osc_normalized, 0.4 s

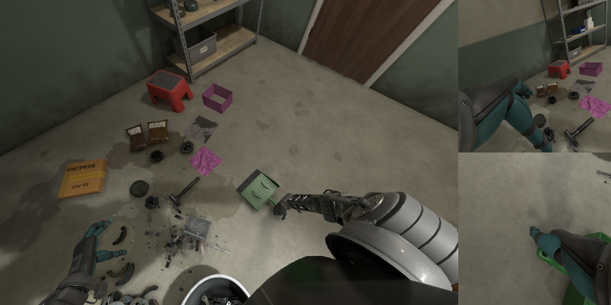R 88 -426 23, -2 -57 -82, -8 82 -57, 0, tips 61 97 79, 22 55 83, 5 78 104, -12 59 93. L 433 280 555, 21 -28 -94, -97 5 -23, 96, tips 15 12 123, 21 -106 124, 4 -106 125, -13 -107 122. Base. Head -38 63. Camera 210 -39 1152, 36 -28 -89, -62 -79 0

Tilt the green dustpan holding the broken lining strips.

[0.000, 0.000, 0.000, 0.000, 0.000, 0.000, 1.00, -0.026, 0.010, -0.009, -0.001, -0.008, -0.028, 0.000, -0.039, -0.025, 0.000, -0.019, -0.032, 0.000, 0.000, 0.000, 0.000, 0.000, 0.000, -1.00, 0.000, 0.000, 0.000, 0.000, 0.000, 0.000, 0.000, 0.000, 0.000, 0.000, 0.000, 0.000, 0.000, 0.000, 0.000, 0.000, 0.000]
